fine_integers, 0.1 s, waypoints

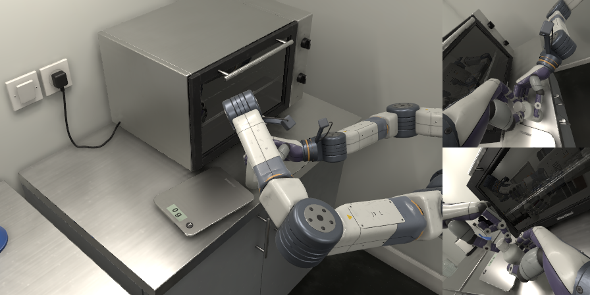R 506 338 76, -1 98 -20, 100 2 7, 33, tips 14 21 124, 22 69 125, 4 70 125, -13 69 121, -28 66 109. L 505 340 122, 3 -1 -100, -55 83 -2, 7, tips 15 -31 124, 15 -62 125, 7 -45 63, -10 -43 56, -22 -41 51. Camera -187 1042 909, 60 -51 -62, -65 -76 0
50560,33805,7583,-13107,-14171,-11455,3303,1353,2141,12424,2150,6888,12533,353,6999,12493,-1313,6890,12110,-2803,6646,10892,50535,33997,12229,-8967,29866,-253,750,1533,-3107,12371,1517,-6248,12486,664,-4467,6276,-998,-4306,5600,-2181,-4143,5105

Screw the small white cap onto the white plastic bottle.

50672,33753,7510,-13191,-14135,-11399,1850,1679,6487,10618,1997,4507,11655,451,5747,12064,-1178,6155,11920,-2793,6710,10889,50493,34065,12249,-9081,29839,-236,1260,1527,-2666,12375,1515,-6603,12507,655,-4368,6418,-1017,-4333,5590,-2098,-4007,5238
